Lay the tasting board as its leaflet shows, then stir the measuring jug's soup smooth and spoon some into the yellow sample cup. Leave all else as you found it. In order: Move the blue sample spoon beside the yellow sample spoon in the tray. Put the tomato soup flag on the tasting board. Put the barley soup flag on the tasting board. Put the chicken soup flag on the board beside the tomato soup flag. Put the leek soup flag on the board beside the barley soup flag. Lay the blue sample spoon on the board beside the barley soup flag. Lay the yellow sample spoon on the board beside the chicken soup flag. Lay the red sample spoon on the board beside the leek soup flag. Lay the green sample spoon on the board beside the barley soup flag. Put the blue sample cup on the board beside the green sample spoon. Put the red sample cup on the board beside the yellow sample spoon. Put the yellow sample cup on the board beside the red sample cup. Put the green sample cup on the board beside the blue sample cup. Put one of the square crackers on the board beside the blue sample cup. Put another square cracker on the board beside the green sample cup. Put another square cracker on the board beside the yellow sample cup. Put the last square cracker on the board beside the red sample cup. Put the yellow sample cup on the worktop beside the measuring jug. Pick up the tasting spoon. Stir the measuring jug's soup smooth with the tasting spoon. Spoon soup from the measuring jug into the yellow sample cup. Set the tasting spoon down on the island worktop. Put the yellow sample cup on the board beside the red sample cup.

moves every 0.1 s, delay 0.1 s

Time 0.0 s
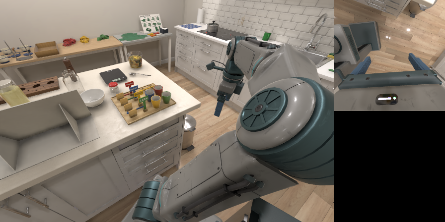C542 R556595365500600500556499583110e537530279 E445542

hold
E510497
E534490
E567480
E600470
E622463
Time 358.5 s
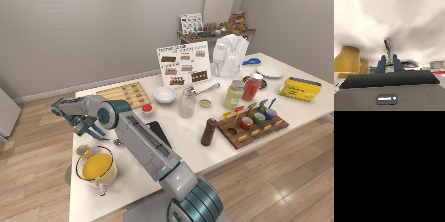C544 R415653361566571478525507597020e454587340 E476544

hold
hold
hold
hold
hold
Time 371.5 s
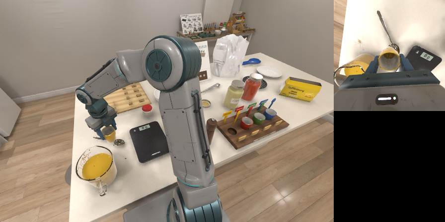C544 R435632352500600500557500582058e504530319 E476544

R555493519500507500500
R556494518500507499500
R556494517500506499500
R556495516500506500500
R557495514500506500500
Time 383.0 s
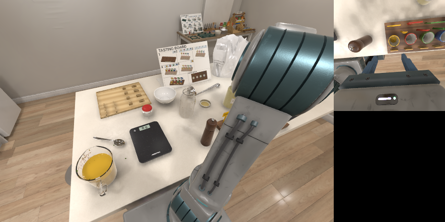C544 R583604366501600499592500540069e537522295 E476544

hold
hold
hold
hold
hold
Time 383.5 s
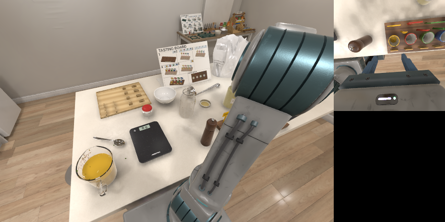C544 R583604366501600499592500540069e537522295 E476544

hold
hold
hold
hold
hold
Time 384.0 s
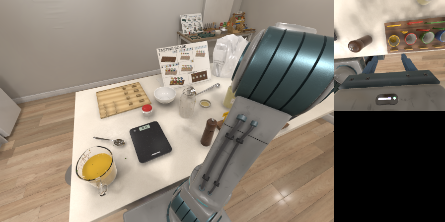C544 R583604366501600499592500540069e537522295 E476544

hold
hold
hold
hold
hold
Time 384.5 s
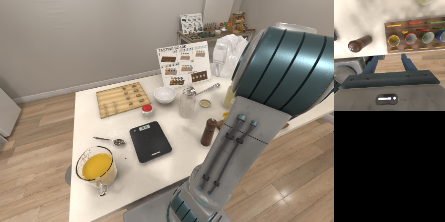C544 R583604366501600499592500540069e537522295 E476544

hold
hold
hold
hold
hold
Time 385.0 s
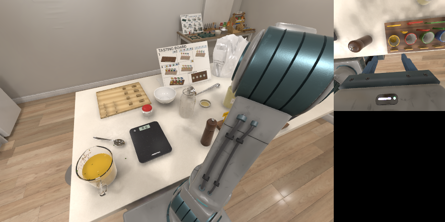C544 R583604366501600499592500540069e537522295 E476544

hold
hold
hold
hold
hold
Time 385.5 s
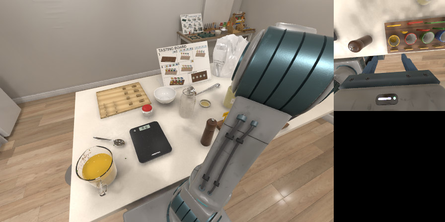C544 R583604366501600499592500540069e537522295 E476544

hold
hold
hold
hold
hold
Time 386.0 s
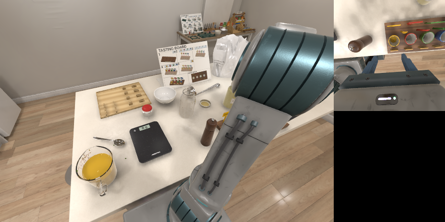C544 R583604366501600499592500540069e537522295 E476544

hold
hold
hold
hold
hold
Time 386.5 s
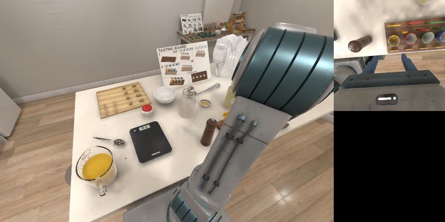C544 R583604366501600499592500540069e537522295 E476544

hold
hold
hold
hold
hold
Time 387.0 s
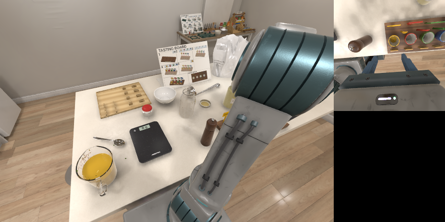C544 R583604366501600499592500540069e537522295 E476544

hold
hold
hold
hold
hold
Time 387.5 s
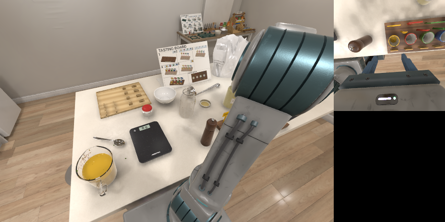C544 R583604366501600499592500540069e537522295 E476544

hold
hold
hold
hold
hold
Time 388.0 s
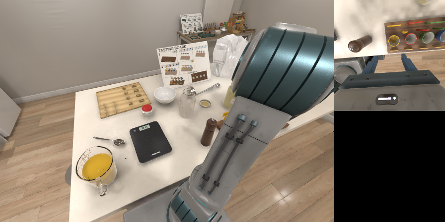C544 R583604366501600499592500540069e537522295 E476544

hold
hold
hold
hold
hold
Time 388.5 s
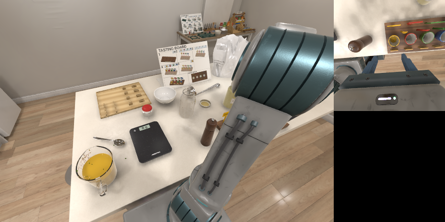C544 R583604366501600499592500540069e537522295 E476544

hold
hold
hold
hold
hold
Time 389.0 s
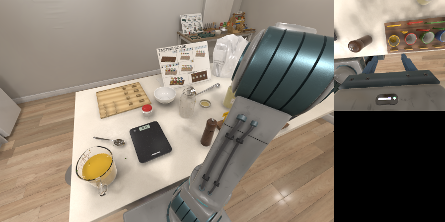C544 R583604366501600499592500540069e537522295 E476544

hold
hold
hold
hold
hold
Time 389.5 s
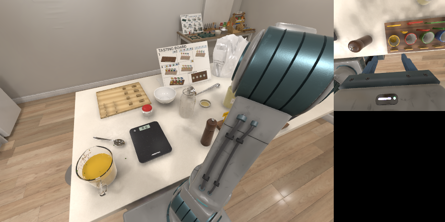C544 R583604366501600499592500540069e537522295 E476544

hold
hold
hold
hold
hold
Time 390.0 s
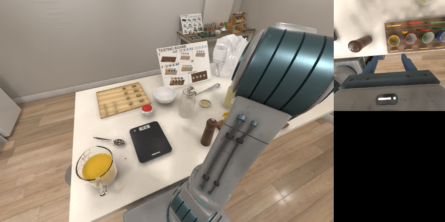C544 R583604366501600499592500540069e537522295 E476544

hold
hold
hold
hold
hold
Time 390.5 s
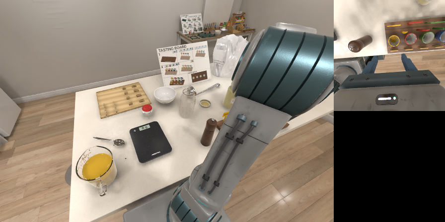C544 R583604366501600499592500540069e537522295 E476544

done
